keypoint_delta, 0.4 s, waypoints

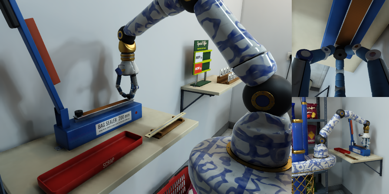R -78 232 821, 0 100 -1, -65 1 76, 21, tips 0 -19 146, 16 8 146, -16 8 146. Base. Camera 1194, 0 29 96, 100 1 0

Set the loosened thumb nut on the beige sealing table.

R500497502500500530501500467t500512494i485492492m516493492 B500500500
